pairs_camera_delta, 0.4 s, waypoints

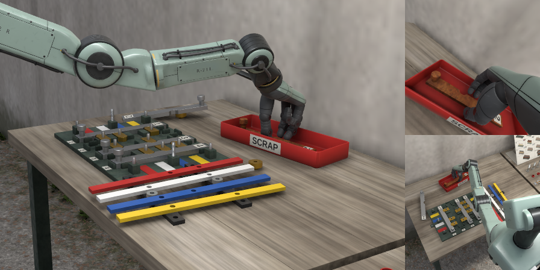R 183 -1 1635, -5 92 38, 75 -22 63, 36, tips 19 28 148, 31 83 150, 8 83 150, -14 51 67. Base. Camera 501, 1 -95 -30

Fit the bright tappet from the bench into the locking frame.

position x=-47 y=-54 z=+23 rotation rx=+0.5 ry=-8.9 rz=-4.7 grip=+1 thumb thumb_x=+0 thumb_y=+0 thumb_z=+0 index index_x=+0 index_y=+0 index_z=+0 middle middle_x=+0 middle_y=+0 middle_z=-1 ring ring_x=+1 ring_y=-3 ring_z=+13 | base forward=+0 left=+0 turn_left=+0.0
